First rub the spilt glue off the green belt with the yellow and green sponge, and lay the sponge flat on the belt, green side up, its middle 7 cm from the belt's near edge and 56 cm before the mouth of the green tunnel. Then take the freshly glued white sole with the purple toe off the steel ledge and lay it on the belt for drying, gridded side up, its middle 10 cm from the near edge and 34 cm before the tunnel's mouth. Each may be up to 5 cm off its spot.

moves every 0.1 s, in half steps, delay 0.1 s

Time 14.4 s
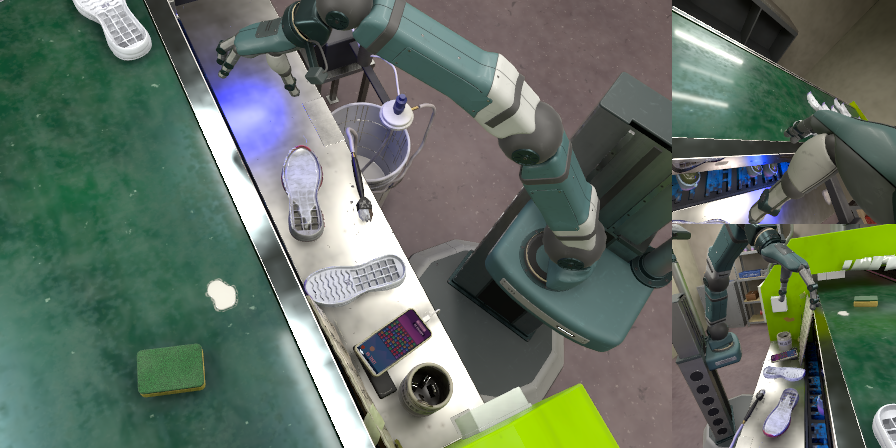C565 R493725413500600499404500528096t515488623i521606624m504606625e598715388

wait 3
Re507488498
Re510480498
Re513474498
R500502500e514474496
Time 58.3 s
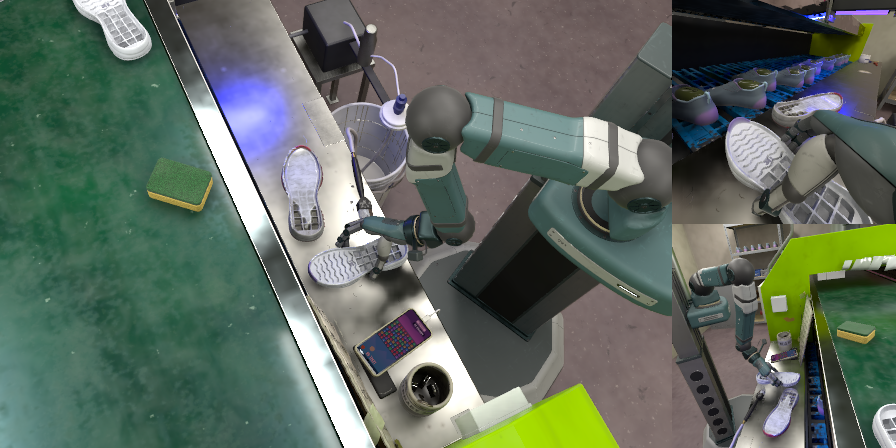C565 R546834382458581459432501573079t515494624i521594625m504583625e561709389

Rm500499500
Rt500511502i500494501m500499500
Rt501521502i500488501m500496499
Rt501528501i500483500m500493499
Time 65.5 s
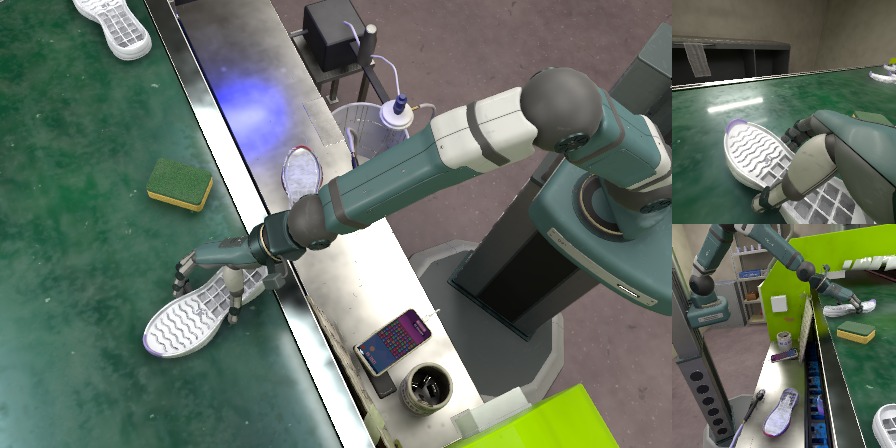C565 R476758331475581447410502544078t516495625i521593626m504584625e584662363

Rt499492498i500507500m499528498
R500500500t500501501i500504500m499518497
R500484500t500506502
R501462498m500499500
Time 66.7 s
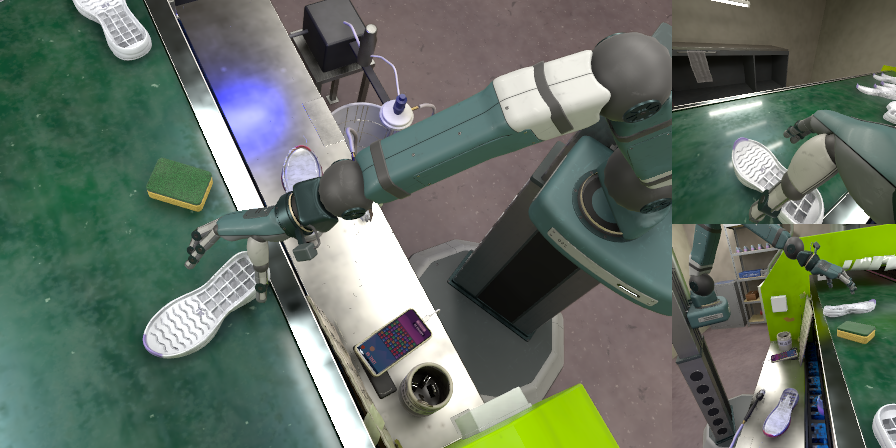C565 R486736333475581447410501544096t515489623i521604625m504605625e599649366

hold
hold
hold
R519506508
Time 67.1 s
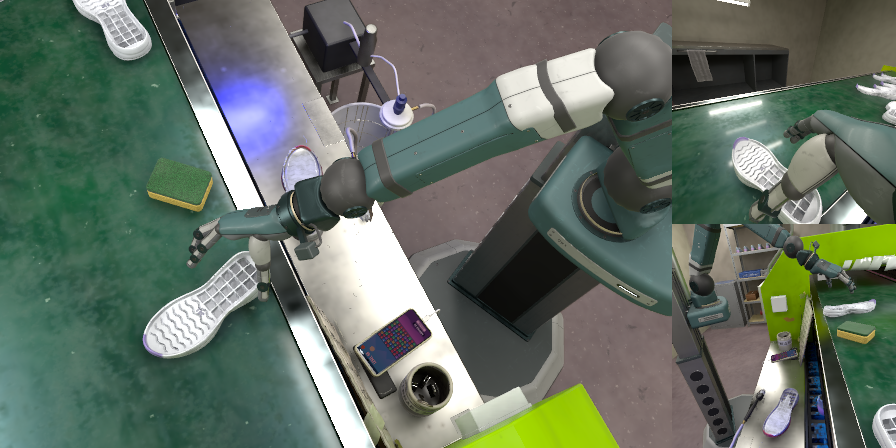C565 R486735333476581447410502544096t515489623i521604625m504605625e600649366

R540512518500502500500
R565516532500504500500
R583520542500504500500
R595524546500506500500
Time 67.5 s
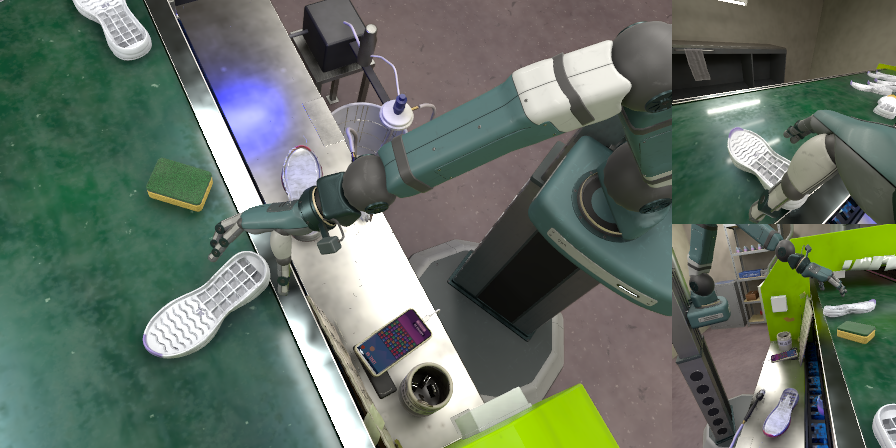C565 R495738338475581448411502546096t515489623i521604625m504605625e604646368

R596530545500506500500
R581542537
R559554526501504498500
R528562511
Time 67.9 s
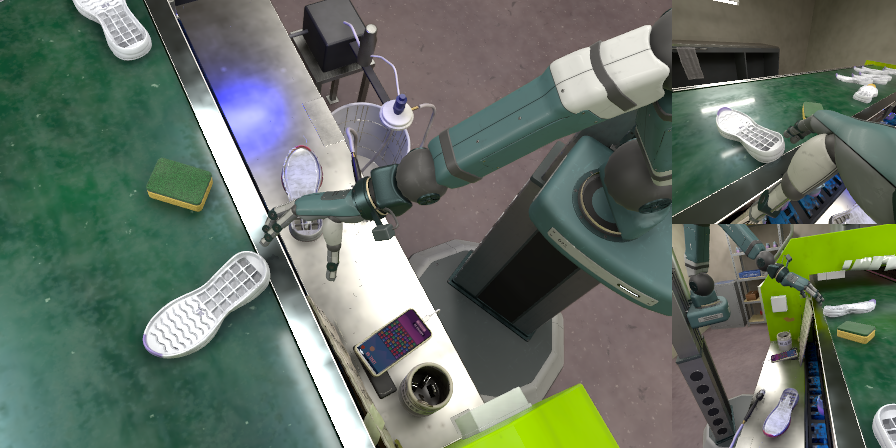C565 R513745346472581449413501549096t515489623i521604625m504605625e615641371

R503560497501500498500
R486540486501498498500
R479516482500496500500
R479502482
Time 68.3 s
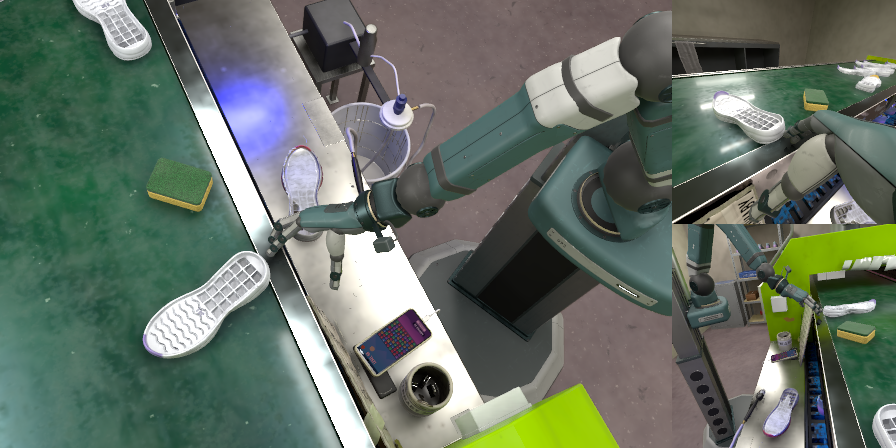C565 R513755345473581449413502548096t515489623i521604625m504605625e608644370

R482498484500498500500
R488500490
hold
hold
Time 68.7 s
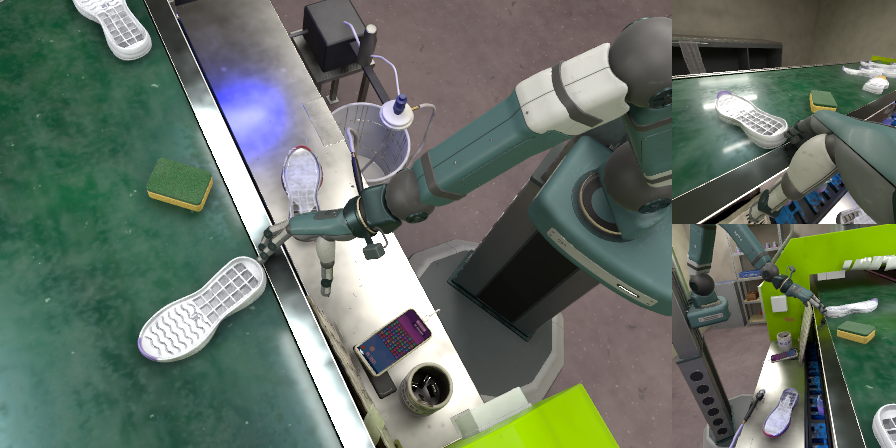C565 R510755343474581448412502547096t515489623i521604625m504605625e605645369

hold
R511482509
R521462518500504500500
R528436526
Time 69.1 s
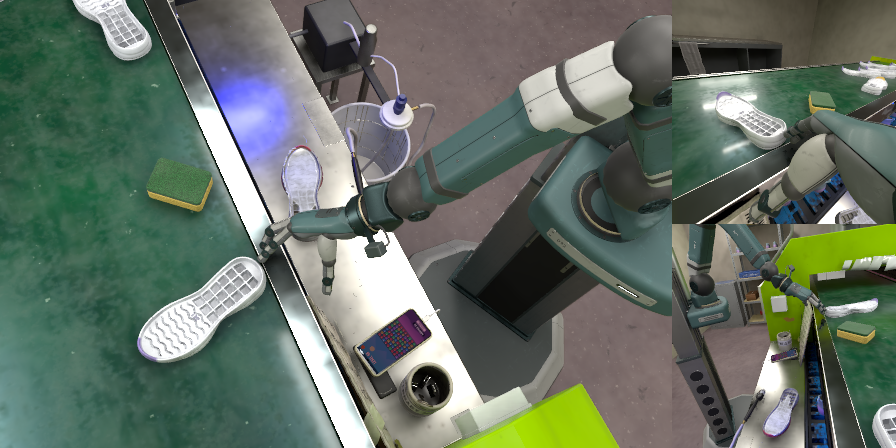C565 R511753344474582448412502548096t515489623i521604625m504605625e607645369

R526420525500504500500
R519426518
R512446510500502500500
R506472505
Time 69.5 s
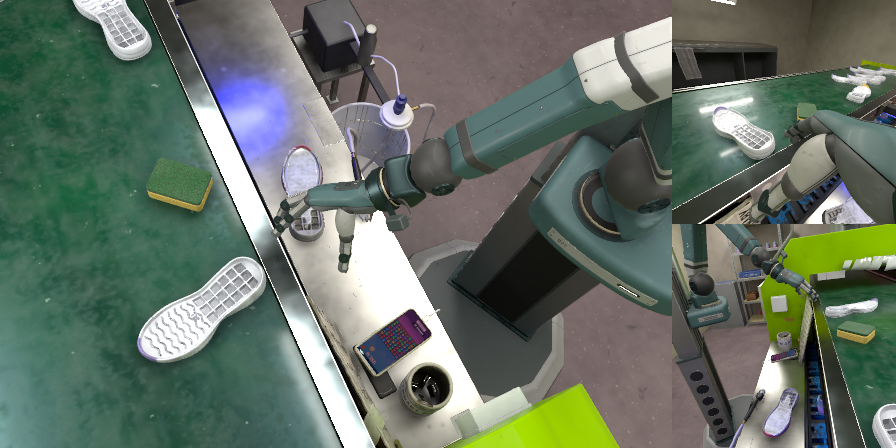C565 R516739348472581449413501550096t515489623i521604625m504605625e621639372

hold
hold
hold
hold
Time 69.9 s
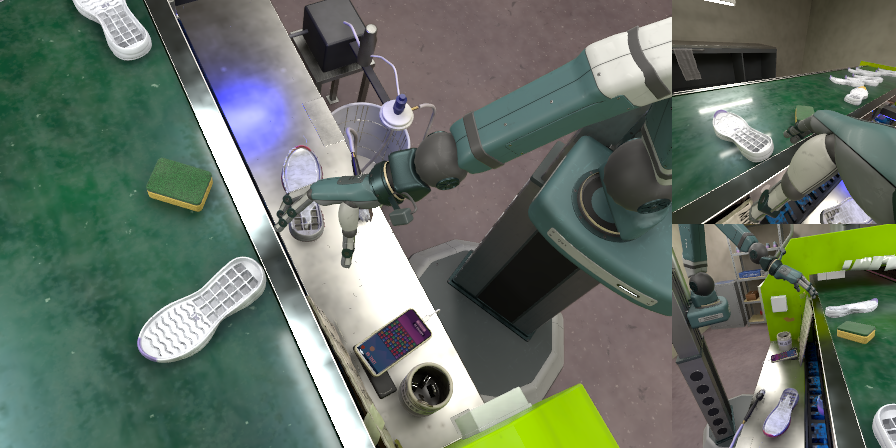C565 R517736349472581449414502550096t515489623i521604625m504605625e624638373

hold
hold
hold
hold
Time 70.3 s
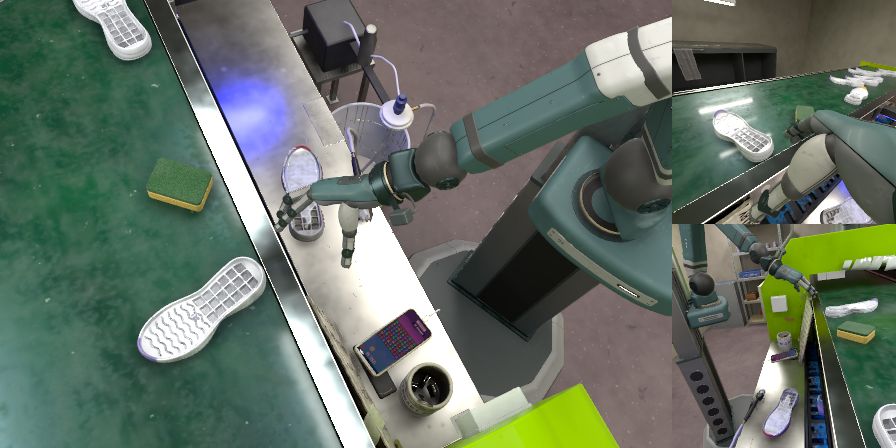C565 R517736349472581449414502550096t515489623i521604625m504605625e624638373

hold
hold
hold
hold
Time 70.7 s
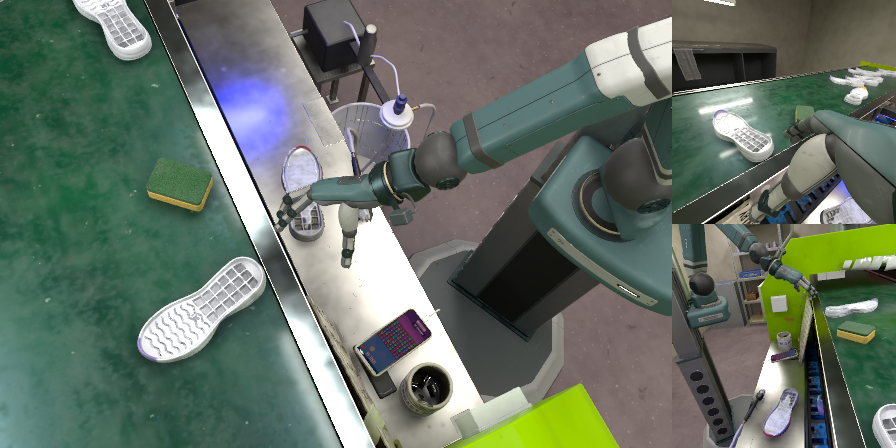C565 R517736349472581449414502550096t515489623i521604625m504605625e624638373

hold
hold
hold
hold
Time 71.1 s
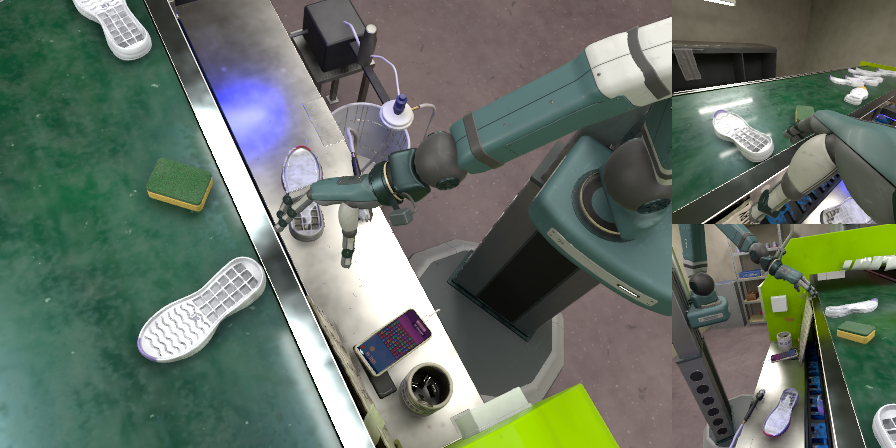C565 R517736349472581449414502550096t515489623i521604625m504605625e624638373

done
